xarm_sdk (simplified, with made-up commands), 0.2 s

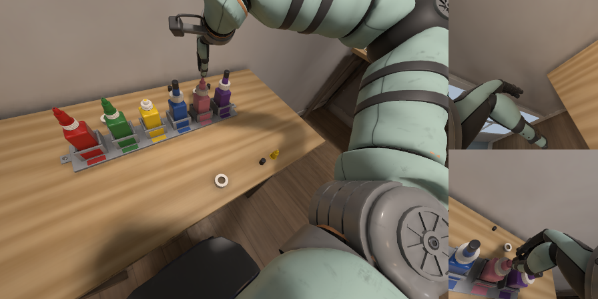R 560 -247 173, 0 0 -100, 94 -35 0, 10, tips 13 28 105, 18 51 106, 3 51 105. L 441 388 285, 0 0 -100, -95 -30 0, 81, tips 13 10 103, 18 -89 104, 3 -90 105. Base. Camera 216 -46 406, 38 -41 -83, -53 -83 17
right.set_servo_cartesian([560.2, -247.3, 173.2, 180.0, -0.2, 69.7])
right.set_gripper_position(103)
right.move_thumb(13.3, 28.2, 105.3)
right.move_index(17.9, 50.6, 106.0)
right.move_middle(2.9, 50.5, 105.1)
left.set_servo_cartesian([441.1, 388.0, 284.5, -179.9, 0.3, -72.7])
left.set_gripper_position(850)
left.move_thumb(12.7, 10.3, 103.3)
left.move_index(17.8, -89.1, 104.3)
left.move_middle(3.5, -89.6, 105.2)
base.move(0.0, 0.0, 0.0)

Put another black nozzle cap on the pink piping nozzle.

right.set_servo_cartesian([561.3, -246.2, 163.0, 180.0, -0.2, 70.2])
right.set_gripper_position(0)
right.move_thumb(14.2, 34.2, 103.9)
right.move_index(17.4, 45.7, 104.2)
right.move_middle(3.0, 48.7, 104.4)
left.set_servo_cartesian([441.3, 388.0, 284.4, -179.9, 0.3, -72.7])
base.move(0.0, -0.1, 0.0)
